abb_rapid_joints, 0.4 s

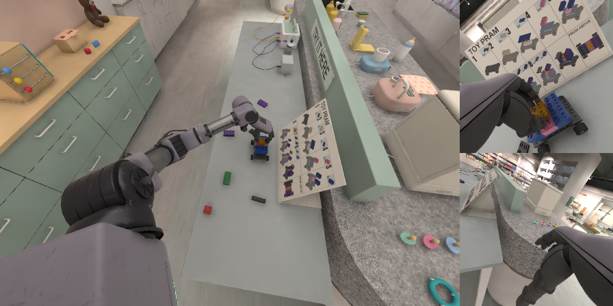R joints -33 81 136 31 -29 52, 411 -302 190, 11 24 -96, 94 30 18, 96, tips 15 -12 123, 26 105 124, 5 106 125, -16 106 122, -40 102 103. L joints 12 45 91 64 -69 -26, 522 476 99, 1 -5 -100, -90 44 -3, 26, tips 15 -27 124, 22 -68 125, 5 -68 124, -12 -43 55, -28 -40 50. Torso joints 520. Base. Head 68 57. Camera 186 65 770, 20 50 -84, 93 -37 0
T_ROB_R: MoveAbsJ [-33.1,81.2,136.2,31.4,-29.4,52.3], vmax, fine, tool0;
T_ROB_R: g_MoveTo 96.0;
T_ROB_R: Set_thumb [15.0,-12.1,123.1];
T_ROB_R: Set_index [25.9,105.4,124.4];
T_ROB_R: Set_middle [5.0,106.3,125.3];
T_ROB_R: Set_ring [-16.1,106.2,121.7];
T_ROB_R: Set_little [-39.7,102.0,103.2];
T_ROB_L: MoveAbsJ [12.3,45.1,90.8,63.8,-68.7,-26.5], vmax, fine, tool0;
T_ROB_L: g_MoveTo 25.5;
T_ROB_L: Set_thumb [15.4,-27.4,124.0];
T_ROB_L: Set_index [22.3,-67.8,125.3];
T_ROB_L: Set_middle [5.0,-68.0,124.4];
T_ROB_L: Set_ring [-11.8,-43.1,55.5];
T_ROB_L: Set_little [-27.8,-40.3,50.4];
Set_torso [519.7];
Set_base [0.0,0.0,0.0];
Set_head [68.2,57.2];

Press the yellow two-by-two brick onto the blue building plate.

T_ROB_R: MoveAbsJ [-32.3,80.1,136.5,32.9,-30.5,50.4], vmax, fine, tool0;
T_ROB_L: MoveAbsJ [11.9,45.1,91.0,63.8,-68.4,-26.4], vmax, fine, tool0;
T_ROB_L: g_MoveTo 10.9;
T_ROB_L: Set_thumb [18.4,-57.5,112.9];
T_ROB_L: Set_index [21.3,-50.3,119.6];
T_ROB_L: Set_middle [5.0,-54.3,119.9];
T_ROB_L: Set_ring [-11.7,-43.2,55.4];
T_ROB_L: Set_little [-27.5,-39.9,50.8];
Set_base [-0.1,-0.1,0.0];
